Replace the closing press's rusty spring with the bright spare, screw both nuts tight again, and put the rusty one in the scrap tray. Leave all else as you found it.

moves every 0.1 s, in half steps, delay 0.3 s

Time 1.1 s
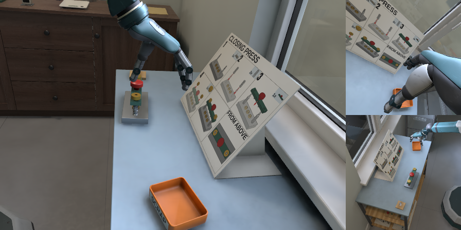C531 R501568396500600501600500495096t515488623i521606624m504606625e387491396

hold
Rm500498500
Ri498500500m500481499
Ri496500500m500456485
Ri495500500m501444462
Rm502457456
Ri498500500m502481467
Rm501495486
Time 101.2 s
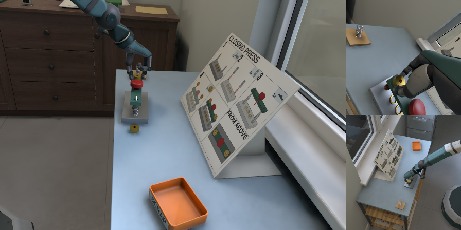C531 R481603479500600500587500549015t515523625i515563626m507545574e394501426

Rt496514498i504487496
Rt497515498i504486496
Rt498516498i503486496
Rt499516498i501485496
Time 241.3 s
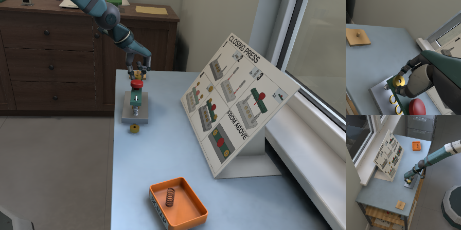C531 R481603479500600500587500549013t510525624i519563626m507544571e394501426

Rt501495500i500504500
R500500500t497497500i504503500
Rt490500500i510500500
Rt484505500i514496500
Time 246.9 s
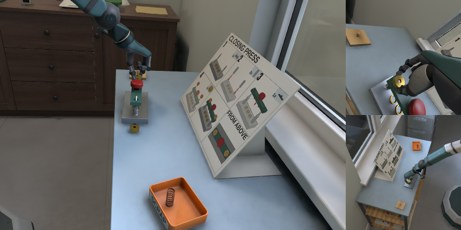C531 R481603479500600500587500549009t504528624i525561626m507544571e394501426

Rt507499500i496500500
Rt506497500i498503500
Rt505495500i499505500
Rt500497500i502503500
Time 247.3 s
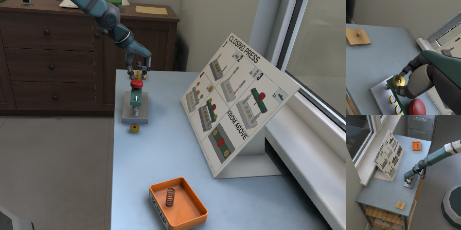C531 R481603479500600500587500549013t510525624i517563625m507544571e394501426

Rt492499500i509501500
Rt486504500i514496500
Rt484508500i515493500
Rt490509500i509492499
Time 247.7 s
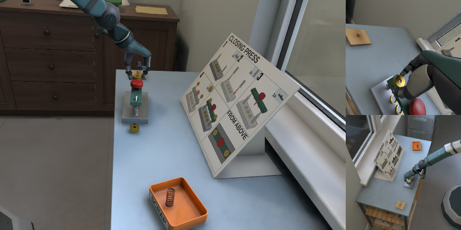C531 R481603479500600500587500549020t514521624i516568625m507544571e394501426

Rt499510500i501490499
Rt507512499i494488497
Rt510512499i493488497
Rt510506500i494491497
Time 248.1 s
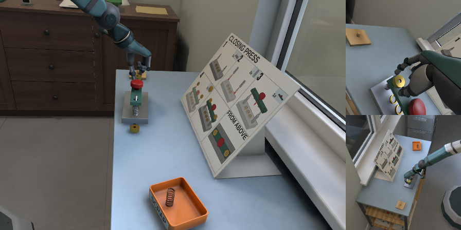C531 R481603479500600500587500549009t498528624i532561625m507544571e394501426

Rt510506500i494492497
Rt511506499i493492496
Rt512506498i492493496
Rt513506498i492492496
R501500498t515507498i493492496
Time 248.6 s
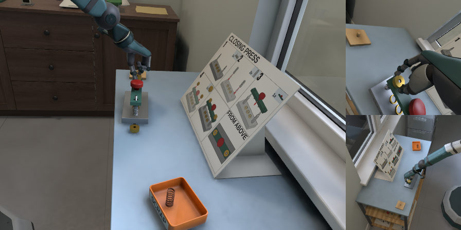C531 R481603479500600500587500549004t501531624i529557625m507544571e394501426

Rt515509498i494491497
Rt515510498i495490497
Ri496490497
R501500496t509498501i496502500
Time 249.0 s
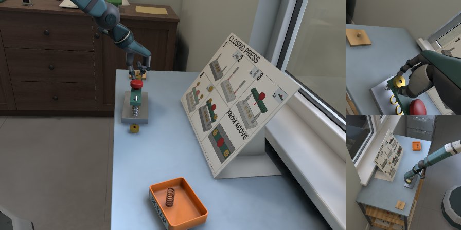C531 R481603480500600500587500549010t503527623i522561625m507544571e394501426

Rt507495500i498505499
Rt505495500i500505500
Rt497498500i506502500
Rt488501500i512498500
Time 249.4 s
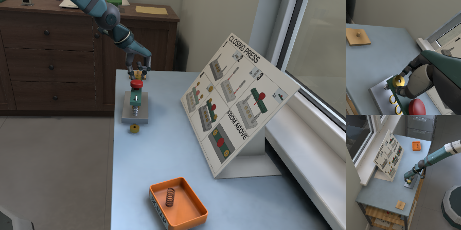C531 R481603479500600500587500549013t509525624i516563626m507544571e394501426

Rt484506500i515494500
Rt487508500i511492500
Rt496509500i505491499
Rt505511500i497489498
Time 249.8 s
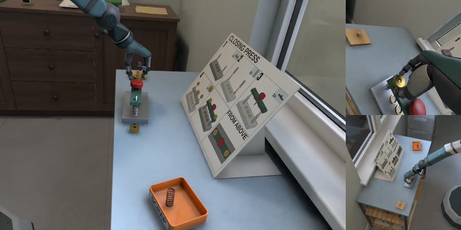C531 R481603479500600500587500549020t510521624i521567626m507544571e394501426

Rt509513499i493488497
Rt510508500
Rt510507499i494491497
Rt511506499i494492496
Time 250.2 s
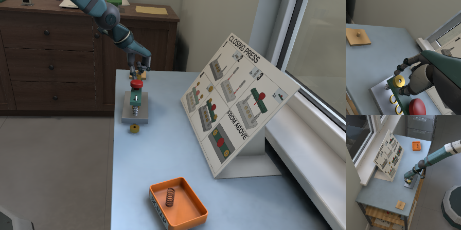C531 R481603479500600500587500549005t499530624i532558625m507544571e394501426

Rt512506499i493492496
Rt513507498i492492496
Rt514507498i492492496
Rt514509497i493491496
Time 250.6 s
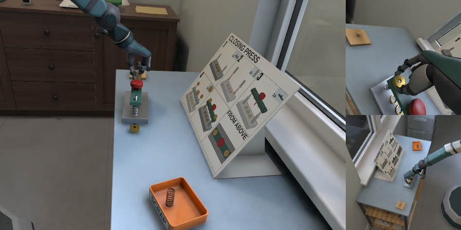C531 R481603479500600500587500549006t501530624i529559625m507544571e394501426

Rt514510498i494490497
hold
Rt509498501i495501500
Rt508495500i498503499
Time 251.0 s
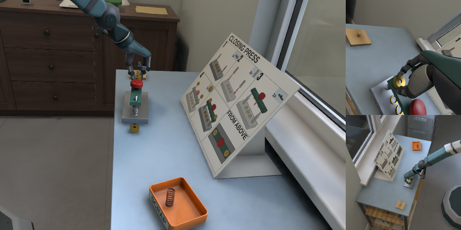C531 R481603480500600500587500549012t506526624i521562625m507544571e394501426

Rt507494500i499505499
Rt499497500i503503500
Rt490500500i509500500
Rt485505500i515495500
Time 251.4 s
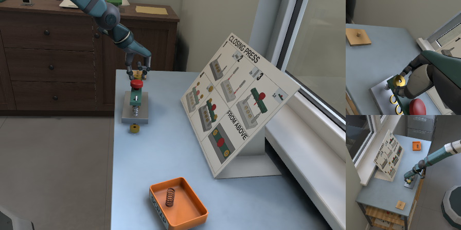C531 R481603479500600500587500549017t514523624i515566625m507544571e394501426

Rt485508500i514492500
Rt492509500i508492500
Rt501510500i499490499
Rt508512499i494488497
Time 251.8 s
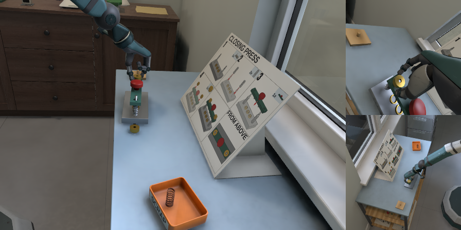C531 R481603479500600500587500549017t503523624i527565625m507544571e394501426

Rt510512499i493488497
Rt510507500i494491497
Rt510506500i493492497
Rt511506499i492492496
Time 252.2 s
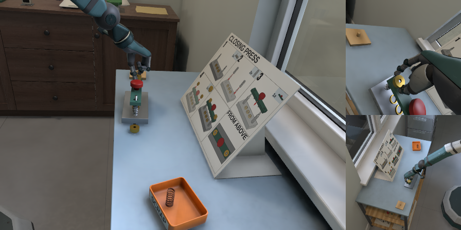C531 R481603479500600500587500549003t500532624i531557625m507544571e394501426

Rt513506498i492492496
Rt514506498i492492496
Rt515507498i493491496
Rt515509498i494491496
Rt514510498i496490496
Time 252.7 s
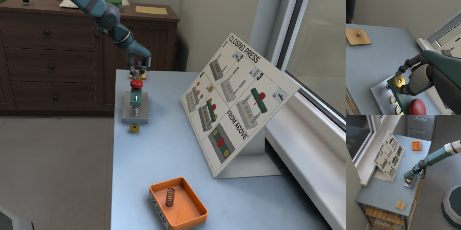C531 R481603479500600500587500549007t501530624i526560626m507544571e394501426

hold
Rt509507499i499493498
Rt507499500i499500499
Rt507494500i499505500
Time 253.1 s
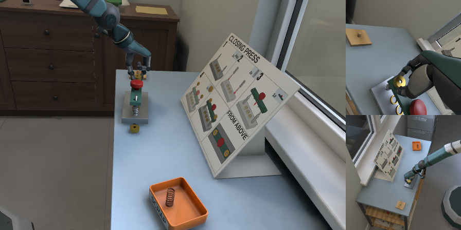C531 R481603480500600500587500550012t507526624i518563625m507544571e394501426

hold
hold
hold
hold
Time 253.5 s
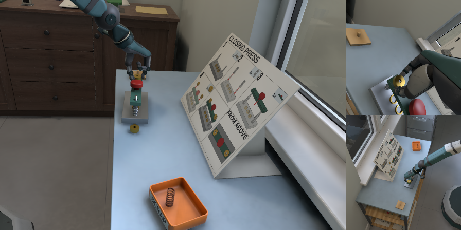C531 R481603479500600500587500549016t513523624i516565625m507544571e394501426

hold
Rt500502500i500502500m500500502
Ri500503500m499499503
Rm499499503
Rt500504501i500496500
Rm500500501
Rt500504500
